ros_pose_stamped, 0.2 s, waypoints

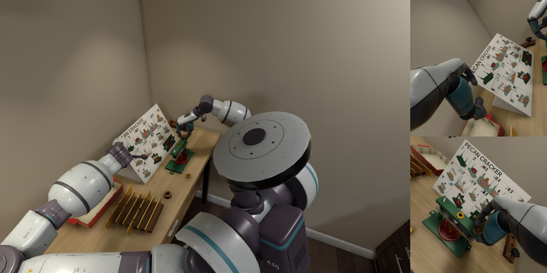R 719 -318 160, 0 0 -100, 80 60 0, 7, tips 13 39 154, 31 78 155, 9 55 88. L 730 80 233, 33 -7 -94, -84 43 -32, 23, tips 24 -28 133, 25 -89 136, 9 -54 93. Base. Camera -61 406 1011, 51 -59 -63, -73 -68 6
right_pose: {position: {x: 0.7190, y: -0.3180, z: 0.1597}, orientation: {x: 0.445, y: 0.896, z: 0.001, w: 0.002}}
right_gripper: {position: 0.0070}
right_thumb: {thumb_x: 0.0127, thumb_y: 0.0393, thumb_z: 0.1537}
right_index: {index_x: 0.0309, index_y: 0.0780, index_z: 0.1546}
right_middle: {middle_x: 0.0088, middle_y: 0.0554, middle_z: 0.0877}
left_pose: {position: {x: 0.7305, y: 0.0799, z: 0.2331}, orientation: {x: -0.521, y: 0.836, z: -0.116, w: 0.124}}
left_gripper: {position: 0.0231}
left_thumb: {thumb_x: 0.0241, thumb_y: -0.0279, thumb_z: 0.1329}
left_index: {index_x: 0.0248, index_y: -0.0887, index_z: 0.1355}
left_middle: {middle_x: 0.0086, middle_y: -0.0543, middle_z: 0.0926}
base: {forward: 0.0000, left: 0.0000, turn_left: 0.000}

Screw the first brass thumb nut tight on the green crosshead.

right_pose: {position: {x: 0.7186, y: -0.3178, z: 0.1598}, orientation: {x: 0.445, y: 0.895, z: 0.000, w: 0.002}}
right_gripper: {position: 0.0077}
right_thumb: {thumb_x: 0.0213, thumb_y: 0.0366, thumb_z: 0.1529}
right_index: {index_x: 0.0233, index_y: 0.0816, index_z: 0.1543}
right_middle: {middle_x: 0.0087, middle_y: 0.0553, middle_z: 0.0877}
left_pose: {position: {x: 0.7305, y: 0.0802, z: 0.2329}, orientation: {x: -0.523, y: 0.835, z: -0.115, w: 0.123}}
left_gripper: {position: 0.0227}
left_thumb: {thumb_x: 0.0242, thumb_y: -0.0280, thumb_z: 0.1329}
left_index: {index_x: 0.0247, index_y: -0.0894, index_z: 0.1354}
left_middle: {middle_x: 0.0086, middle_y: -0.0541, middle_z: 0.0913}
base: {forward: 0.0005, left: 0.0003, turn_left: -0.001}
